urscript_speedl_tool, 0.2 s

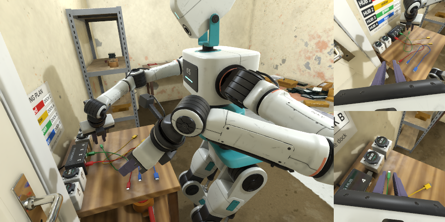R -358 463 732, -29 83 48, 85 0 52, 25. L -129 328 378, -63 71 33, 46 0 89, 25. Base. Camera 511, -3 41 91, 100 7 0

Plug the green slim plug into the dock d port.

speedl(in_tool([-0.044, 0.001, 0.081, 0.00, 0.00, 0.00]), a=5) # right
rq_move(205) # right
speedl(in_tool([0.000, 0.000, 0.000, 0.00, 0.00, 0.00]), a=5) # left
rq_move(206) # left
set_base([0.000, 0.000, 0.00])
